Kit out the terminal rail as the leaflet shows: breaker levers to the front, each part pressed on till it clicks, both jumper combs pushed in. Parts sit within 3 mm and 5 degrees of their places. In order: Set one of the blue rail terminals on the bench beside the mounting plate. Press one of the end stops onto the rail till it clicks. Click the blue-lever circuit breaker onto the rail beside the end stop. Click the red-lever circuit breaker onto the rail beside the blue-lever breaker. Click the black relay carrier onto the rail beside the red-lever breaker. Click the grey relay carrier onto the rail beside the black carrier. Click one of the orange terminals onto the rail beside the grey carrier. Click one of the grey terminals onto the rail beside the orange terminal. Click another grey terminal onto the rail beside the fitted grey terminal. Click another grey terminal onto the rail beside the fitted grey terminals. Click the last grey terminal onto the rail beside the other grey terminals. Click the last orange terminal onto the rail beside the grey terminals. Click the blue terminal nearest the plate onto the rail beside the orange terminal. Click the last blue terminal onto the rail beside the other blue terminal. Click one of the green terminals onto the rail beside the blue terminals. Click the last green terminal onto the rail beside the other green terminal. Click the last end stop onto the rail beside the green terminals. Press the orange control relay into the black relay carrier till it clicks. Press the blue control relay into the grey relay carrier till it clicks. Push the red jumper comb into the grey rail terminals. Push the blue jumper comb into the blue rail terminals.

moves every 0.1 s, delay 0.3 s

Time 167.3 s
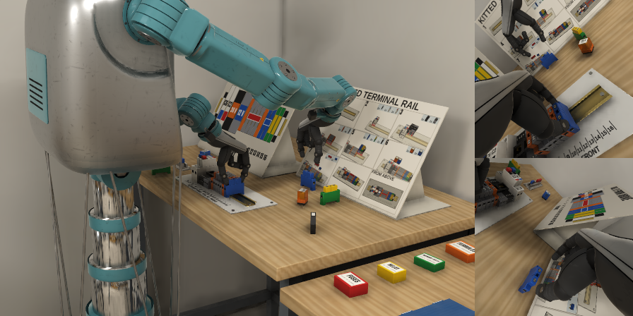C516 R551622683500600501453499588035t515512624i515581625m506544574e522559610 L499632663501600500413501450019t516477624i516430625m506455563e425592703

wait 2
R501506501499499500500t500502500i500499500 L498509501t501489498i501511498
R502512501t501508500i501493500m500500499 L500503500t500500501i500501500
R501516501499499500500t500503500i500498500m500500501 L501501500t500501500i500499500
R500518501t500506500i500495500m500500499 L500500500t500501500i500498500
R499517501500499500500t500499500i500501500m500500501 Lt500501499i500498500
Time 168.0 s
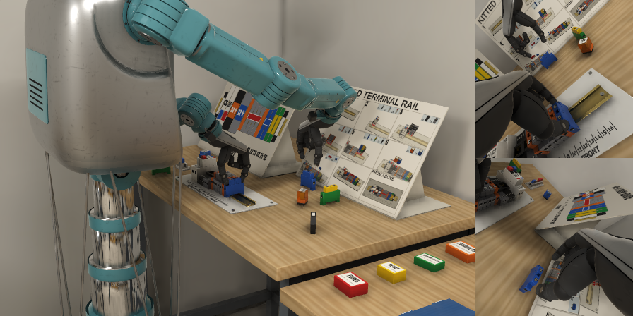C516 R552625683500600500452500588032t515514624i515579625m506544574e521559612 L499632663500600500413500450020t515478624i515430625m506455563e425592702

R499514500t500501500i500498500e490483529 L500499500t500502500i500497500
R499509499t500503500i500495500e494489518 Lt500508500i500492500m500501504
R499504499i500495500e498498504 L500498500t500507500i500492500m500502507
Rt500504500i500496500 Lt500505500m500502508
R500501499t500504500i500496500 Lm500500506
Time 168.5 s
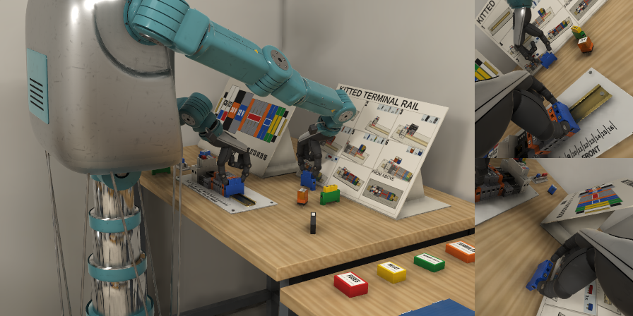C516 R551633683500600500451500587026t515518624i515575625m506544575e517554624 L499632663500600501413500450026t515482624i515425625m506455564e426592702

Ri500498500 Lm500499505
Ri500496500m500500499
Rt501511498i501488498m500500497
Rt501519495i502480494
R501495501t502521494i503479493m500500497e504506489 L500495500
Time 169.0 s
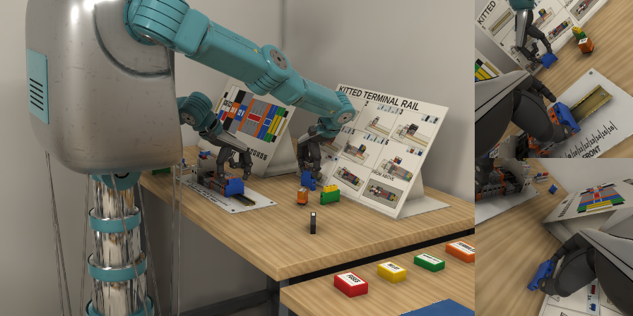C516 R551633683500600500451500587021t515521624i515572626m506544574e517554623 L499631663500600501413500450034t515487624i515420625m506456574e426592702

R502487501500501500500t502523494i503478493m500500497e509515473 L500487500
R499481499500503500500m500500497e511519463 L501480502t500501500i500499500
R495478497500508500500m500500497e510519457 L500476508
R492477496500512500500m500500497 L500474513
R489478496501514500500 L500473517
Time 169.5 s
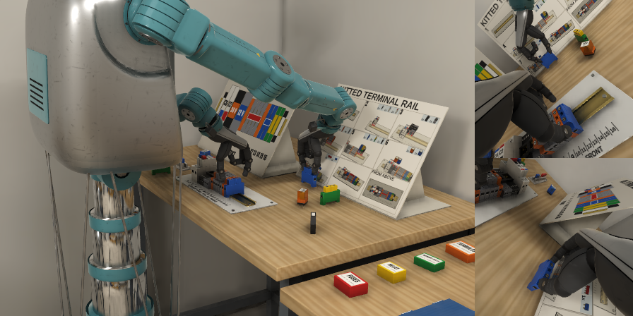C516 R551627683500600499455501589019t515522624i515569625m506544569e521559614 L499625664500600501413500450034t515487624i515419625m506456574e427591702

R484479494501520500500i503479494m500500497 L501473531e502493523
R478481491500526501500 L502474547e497489534
R474484490500528501500m500500497 L501480556e489488539
R471487490501529501500 L501488559499500500500e483487539
R469491488501529501500 L501496558e479486536
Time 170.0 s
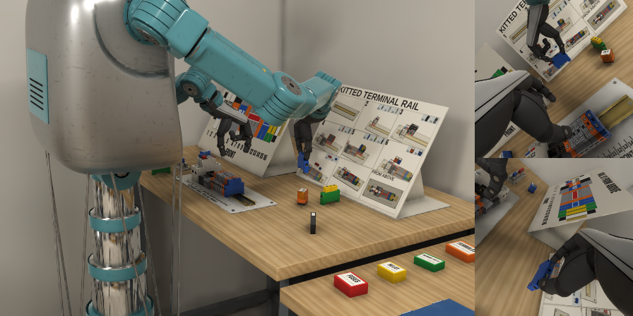C516 R544617679500600499485501599019t515523624i516570625m506544566e523567591 L500612678500600501413500450035t515488624i515419625m506456574e427588713

R469493486501529501500m500501499 L501502554e478486531
R468495485500529500500 L501508543
R466497485500529500500 L500511530
R465499484500528500500 L500511516
R464502483500528500500 L500509507
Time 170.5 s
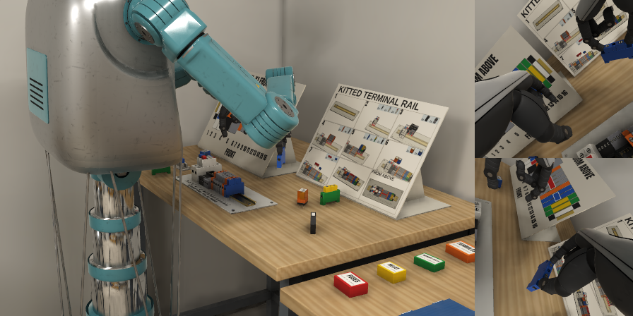C516 R526612671500600500543500590019t515523624i516570625m506544563e515576578 L500611709500600500413500450035t515488624i515419625m506456574e417581730

R463504482500527500500
R464506483500525500500
R471507486500520500500
R479508490499514500500
R487509494499508500500
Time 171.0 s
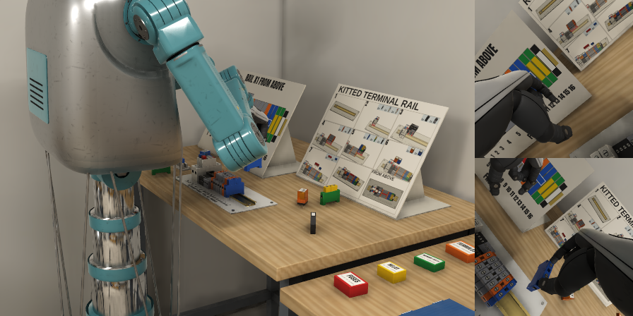C516 R508613663500600501579500562019t515523624i516570625m506545563e499588578 L500614712500600500413500450035t515488624i515419625m506456574e415580732

R493508497499504500500 L500501500
R497505499
hold
hold
L500500500500501500500
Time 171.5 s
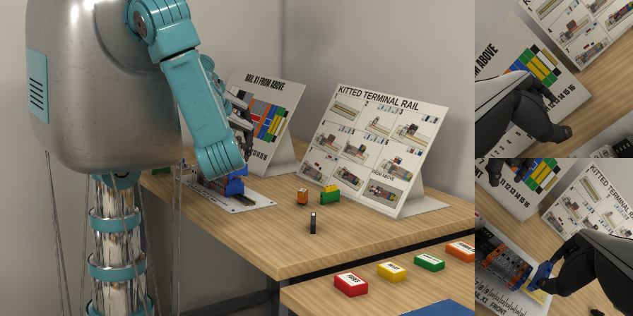C516 R502617660500600500587500549019t515523624i516570625m506545563e491591578 L500614712500600500413500450035t515488624i515419625m506456574e414580732

hold
hold
R500508500501500500500
R500516500501501500500
R499521500
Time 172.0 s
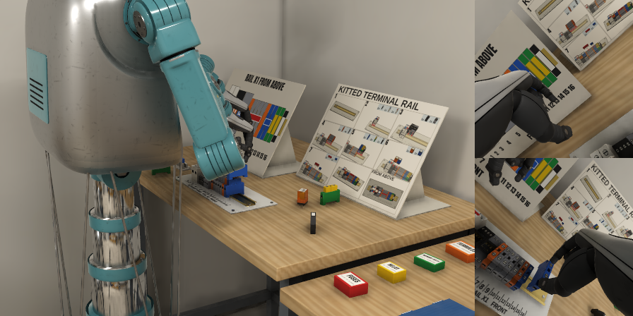C516 R502618660500600501587500550019t515523624i516570625m506545563e491591578 L500614712500600500413500451035t515488624i515419625m506456574e414580732

R499523501
R499519501
R499512502
R499508502
R499507501
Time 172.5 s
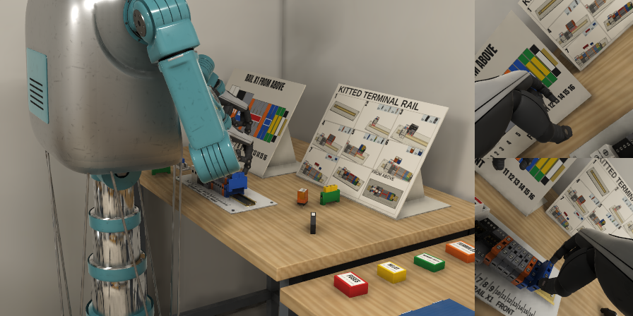C516 R501628660500600501587500549019t515523624i516570625m506545563e489592575 L500614712500600500413500451035t515488624i515419625m506456574e414580732

R499508500
R499510499
R499510499
R499512498499500501500
R499513498
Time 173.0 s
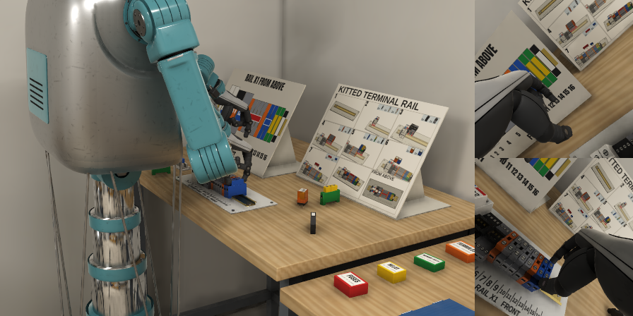C516 R501631661500600502587499549019t515523624i516570625m506545563e488592575 L500614712500600500413500451035t515488624i515419625m506456574e414580732

R499514498498500501500
R499514497
R499515497e502500498
hold
hold
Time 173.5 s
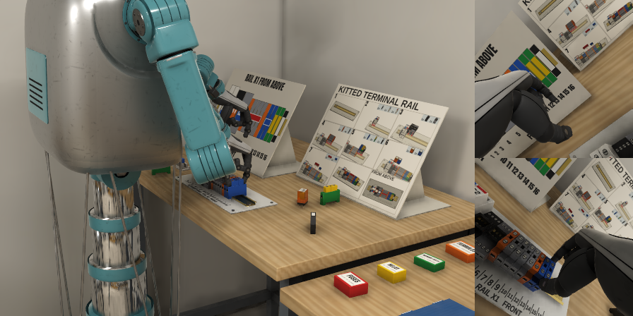C516 R501632661500600502587499549019t514523624i515569625m506545563e487592575 L500614712500600500413500451035t515488624i515419625m506456574e414580732

hold
R500508498t501511498i501489498
R500503500t501500500i500499500
R500501501t500499500i500501500
R500501500t500499500i500502500
R500500500t500499500i500502500
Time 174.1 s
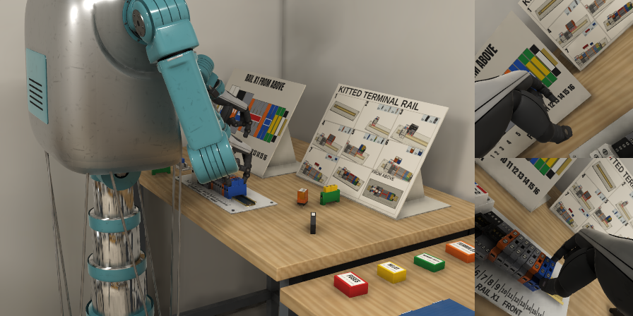C516 R501632661499600501587500549021t514522624i515570625m506545563e488592575 L500614712500600500413500451035t515488624i515419625m506456574e414580732

R500499500t500498500i500502500
Rt500492500i500508500m500499504
R500497500t501493500m500500506
R500489500t501495500m500500507
R502480499t501499500i500502500m500500506
R509470496t500499500i500502500m500499505
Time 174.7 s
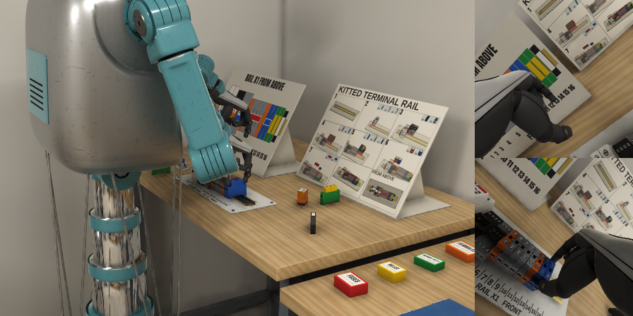C516 R501632661499600500587501549029t514517624i515576625m506544565e488592576 L500614712500600500413500451035t515488624i515419625m506456574e414580732

R519462491m500499504
R531465482e524488489
R539473474e527484477
R540484466
R535494462500499500500
